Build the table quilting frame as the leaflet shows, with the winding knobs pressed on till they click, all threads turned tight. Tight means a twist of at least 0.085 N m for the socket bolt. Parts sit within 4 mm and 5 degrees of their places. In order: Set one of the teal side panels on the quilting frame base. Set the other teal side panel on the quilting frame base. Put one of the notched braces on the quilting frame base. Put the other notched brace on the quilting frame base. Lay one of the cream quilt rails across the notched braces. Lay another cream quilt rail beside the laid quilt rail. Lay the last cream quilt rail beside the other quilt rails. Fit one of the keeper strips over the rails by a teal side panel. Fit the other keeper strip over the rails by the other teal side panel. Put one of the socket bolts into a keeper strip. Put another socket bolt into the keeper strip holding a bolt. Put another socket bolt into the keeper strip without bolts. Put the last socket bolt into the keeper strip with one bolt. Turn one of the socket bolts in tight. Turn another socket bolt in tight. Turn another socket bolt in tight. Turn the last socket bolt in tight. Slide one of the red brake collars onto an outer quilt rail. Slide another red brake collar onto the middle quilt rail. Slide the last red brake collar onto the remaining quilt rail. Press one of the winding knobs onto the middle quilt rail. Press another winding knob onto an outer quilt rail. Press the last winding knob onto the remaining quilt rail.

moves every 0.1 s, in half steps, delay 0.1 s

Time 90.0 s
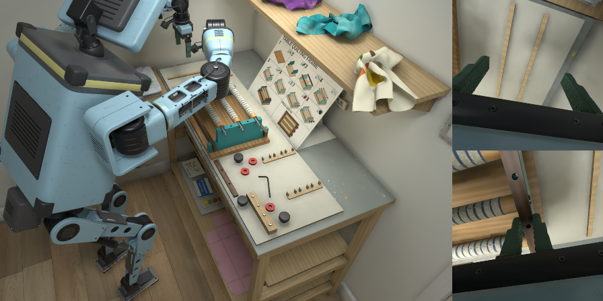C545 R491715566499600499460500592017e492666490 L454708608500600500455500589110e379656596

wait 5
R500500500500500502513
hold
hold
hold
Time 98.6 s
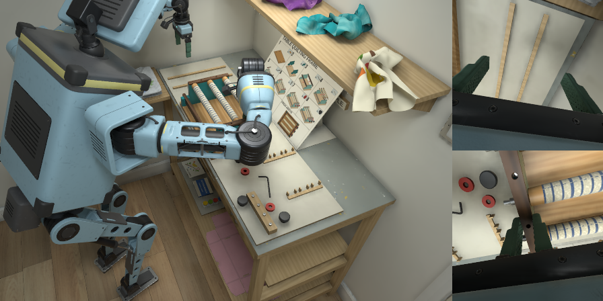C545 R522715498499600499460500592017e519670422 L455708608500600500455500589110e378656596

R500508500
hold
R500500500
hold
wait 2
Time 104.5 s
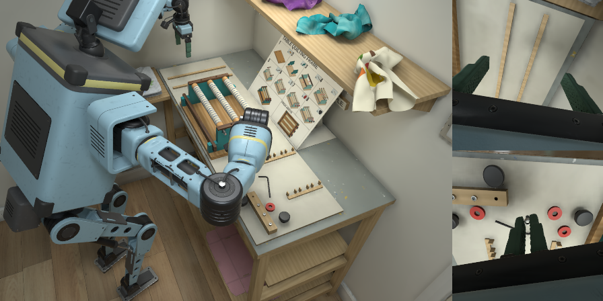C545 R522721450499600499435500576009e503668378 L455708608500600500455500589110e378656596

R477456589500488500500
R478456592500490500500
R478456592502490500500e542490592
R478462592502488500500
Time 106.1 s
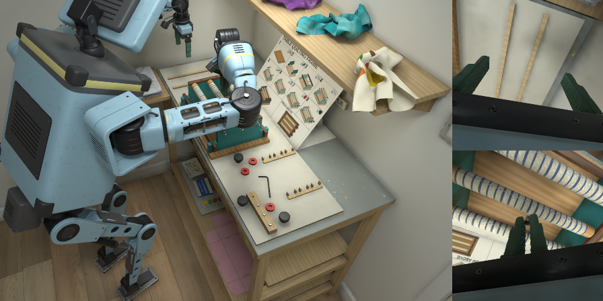C545 R501705535499600499411500546009e512665464 L455708608500600500455500589110e379657596

R476502601502488500500
R477504597500488498500
R478506592500488498500
R482510578502490499500
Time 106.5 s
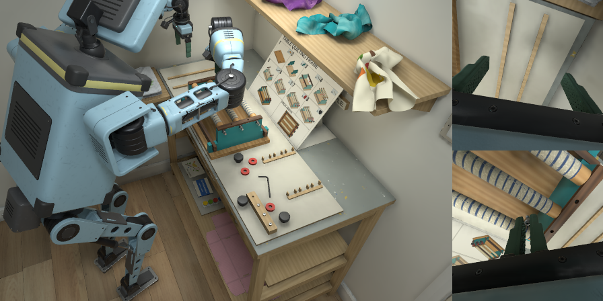C545 R495706557499600498408499538009e498663484 L455708608500600500455500589110e379657596

R490512553502494499500
R497512528502496499500
R500506510
hold
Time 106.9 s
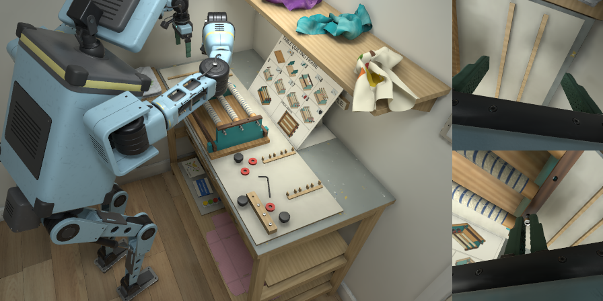C545 R493709567499600499406500534009e491663491 L454708608500600500455500589110e379657596

hold
hold
R500504500
R502508500
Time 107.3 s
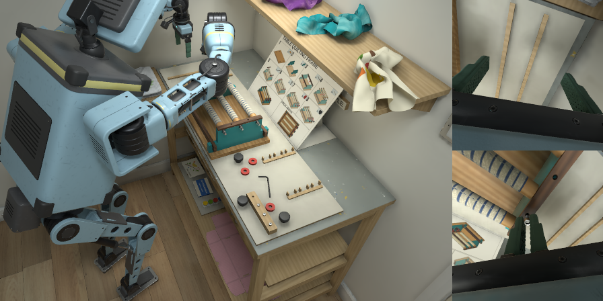C545 R493709567499600500406499534009e491663491 L455708608500600500455500589110e378657596

R502510500
R500510500
R498512500
R500512500
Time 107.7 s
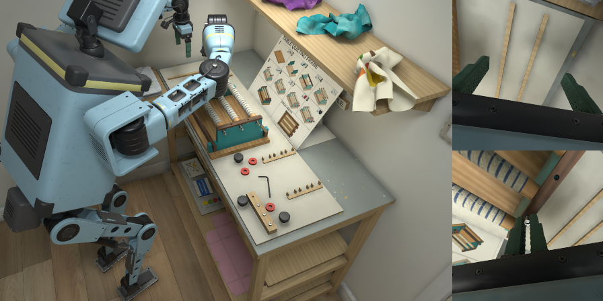C545 R493711567499600500406499534009e491665490 L455708608500600500455500589110e378657596

R500512500
R500510500
R500506500500500502500
hold
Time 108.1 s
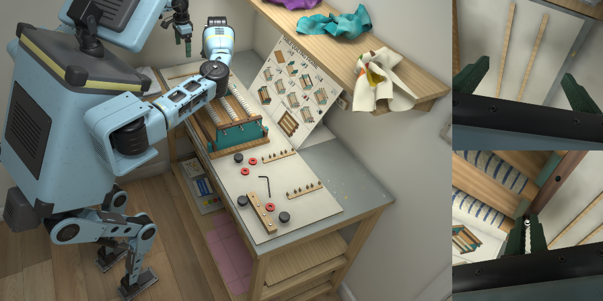C545 R493712567499600500406499534009e491665490 L454708608500600500455500589110e378657596

hold
R500500500
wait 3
R500500500500500500511
hold
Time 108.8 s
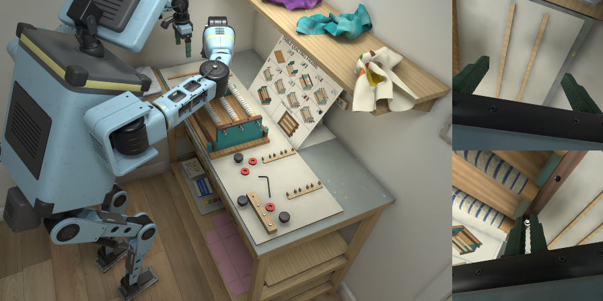C545 R493712567499600499406499534011e491665490 L454708608500600500455500589110e378657596

hold
hold
R500496500
R501482494
R504470482500502500500
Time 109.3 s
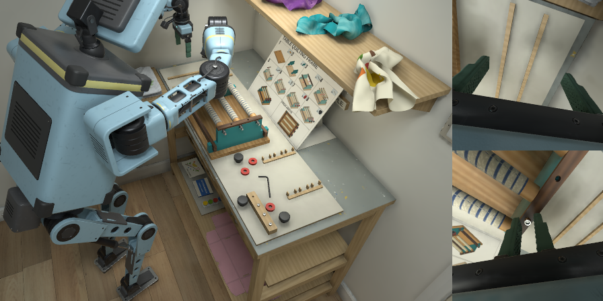C545 R493712567499600499406499534020e492664490 L455708608500600500455500589110e378657596

R512474456500506500500
R519486428500510500500
R526494407500514500500
R528498400500516502500
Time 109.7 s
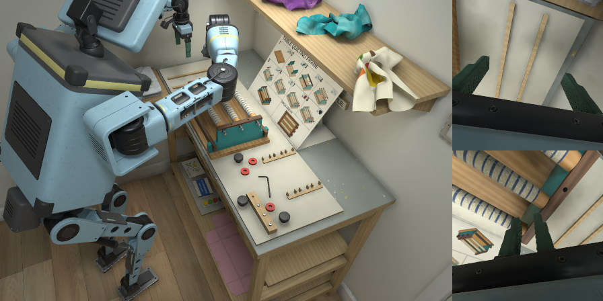C545 R496707555499600500408499539020e504664477 L455708608500600500455500589110e378657596

R527502395500516502500
R525504395500514502500
R527504395498514501500
R527504395498516501500
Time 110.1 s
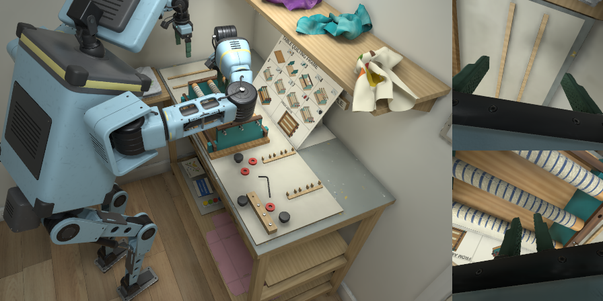C545 R502707533499600501413499549020e515667455 L455708608500600500455500589110e378657596

R527504395498516500500
R527504395498516500500
R527504395498516501500
R527504395500516502500
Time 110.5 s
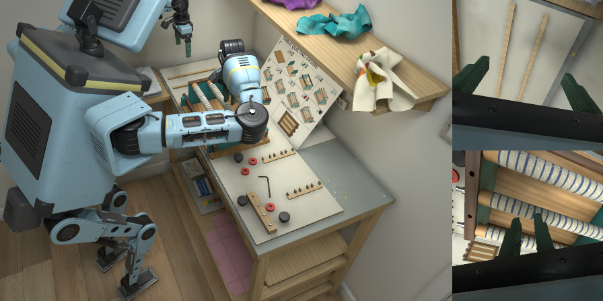C545 R508708510499600500419499559020e520668432 L455708608500600500455500589110e378657596

R527504395500514500500
R527504395498514500500
R528506398498514501500e482494393
R528512400500516502500
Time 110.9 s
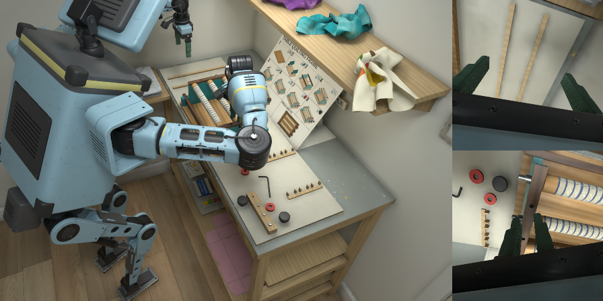C545 R514709487499600500426499568020e518668408 L455708608500600500455500589110e378657596

R526520399500516500500
R523530401498514500500
R525536403498512500500
R524540405500514500500
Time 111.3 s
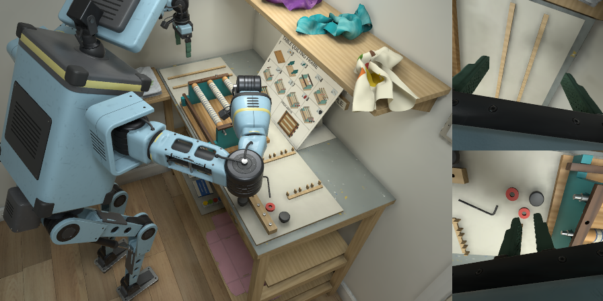C545 R519714465499600500434499576020e509669387 L455708608500600500455500589110e378657596

R524540405500514500500
R524540405498514500500
R524540405498514500500
R524540405500514500500
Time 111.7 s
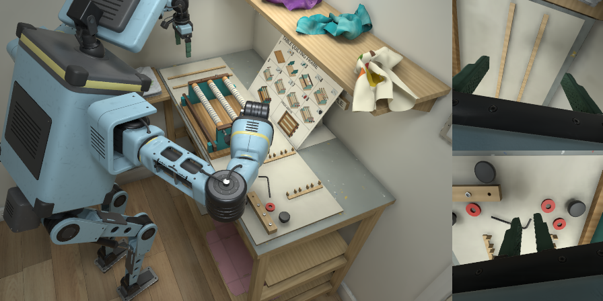C545 R525723444499600500443500582020e497667370 L454708608500600500455500589110e378657596

R523538409500512500500
R522536417500512500500e452490458
R518528434500510500500
R512518456500506500500
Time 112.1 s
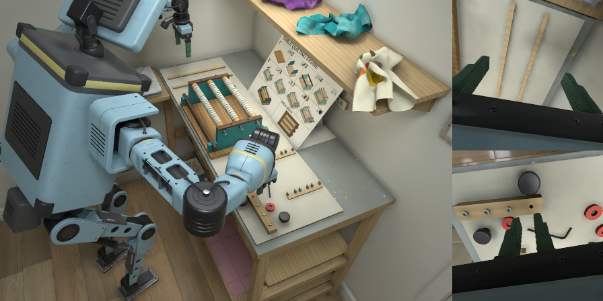C545 R530731425499600500451499587020e487664361 L454708608500600500455500589110e378657596

R505508479
R501502494
hold
hold
R500514500
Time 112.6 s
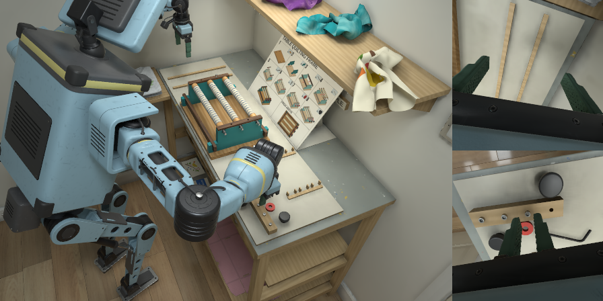C545 R531733420499600500452499588020e485663360 L454708608500600500455500589110e378657596

R500526500498502500500
R500530500
R500526502
R500514502
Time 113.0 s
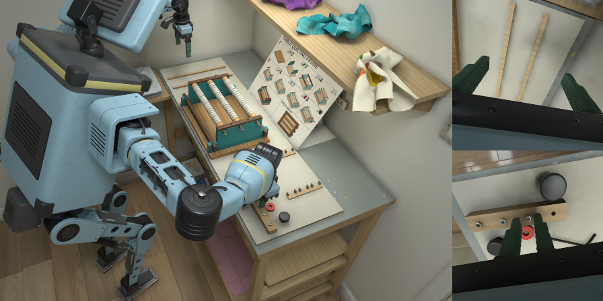C545 R531738420499600499453500588020e487664361 L455708608500600500455500589110e379657596

hold
hold
R500500500500500500480
hold
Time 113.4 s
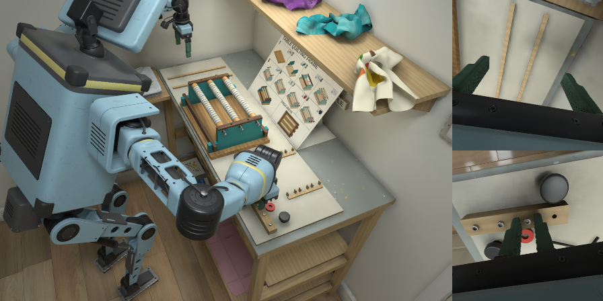C545 R531739421499600499453500588016e487664361 L455708608500600500455500589110e379657596

hold
hold
R500496500
R500474502
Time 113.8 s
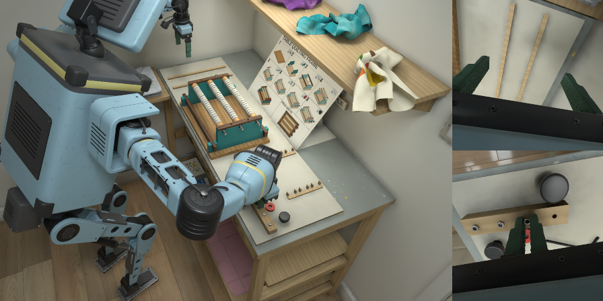C545 R531739421499600499453500588009e487664361 L455708608500600500455500589110e379657596

R496452507500498500500
R488448532500494500500
R478452559500488500500
R471458578500484500500
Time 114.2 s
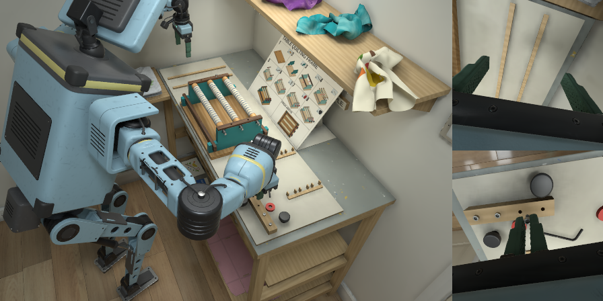C545 R528728427500600499449500586009e489664363 L454708608500600500455500589110e378657596

R467460589500482500500
R465460595500480500500
R465458595500480502500
R466458593500482502500
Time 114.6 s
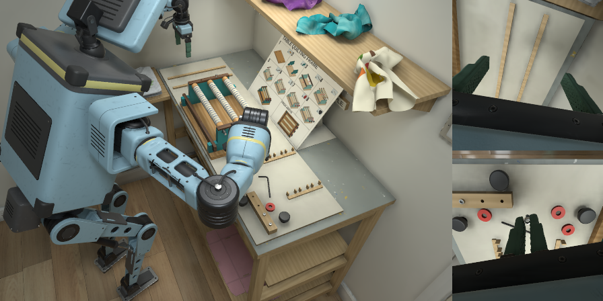C545 R521719447499600499437501578009e500667374 L454708608500600500455500589110e379657596

R466460593502482500500e556504575
R463460594502480500500
R463460594500480500500
R463466594500482500500
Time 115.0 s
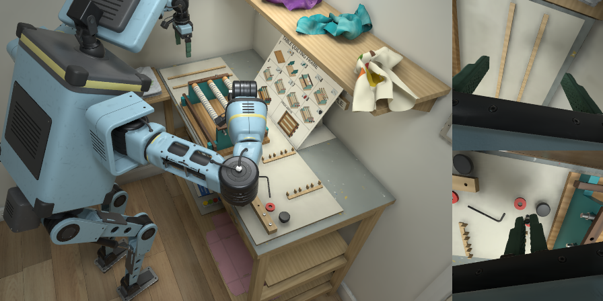C545 R513710468499600499426500568009e512668393 L454708608500600500455500589110e379657596

R465468597500480500500
R463478596500480500500
R463490598502480500500e521494604
R462498600502480500500
